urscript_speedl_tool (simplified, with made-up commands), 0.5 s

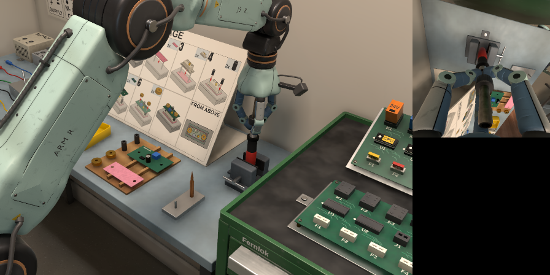R 121 492 825, -1 100 0, -85 -1 -53, 3, tips 0 -7 143, 11 6 144, -7 3 142. Base. Camera 641, 2 54 84, 100 -3 0

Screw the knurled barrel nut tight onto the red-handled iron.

speedl(in_tool([-0.001, 0.001, 0.006, 0.00, 0.00, 0.00]), a=5)
rq_move(255)
set_thumb([0.000, 0.000, 0.000])
set_index([0.000, 0.000, 0.000])
set_middle([0.000, 0.000, 0.000])
set_base([0.000, 0.000, 0.000])
